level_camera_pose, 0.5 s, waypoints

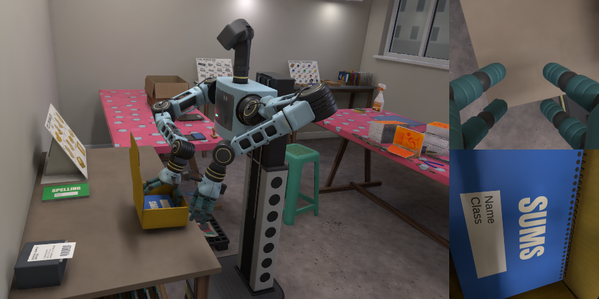R -208 663 1225, -38 91 -15, -85 -41 -33, 112, tips 19 -78 123, 19 78 124, -19 78 123, -19 -78 124. L -48 579 994, -32 95 -4, -13 0 99, 30, tips 19 23 131, 19 -23 131, -19 -23 131, -19 23 131. Base. Camera 729, 2 34 94, 100 -6 0
R448666556462591485415459467112t500500500i500500500m500500500r500500500 L488645499468595496487500599030t500500500i500500500m500500500r500500500 B500500500

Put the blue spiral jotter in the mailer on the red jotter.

R453647559465593486414462467112t500486491i500516489m500515490r500487491 Lt500501500
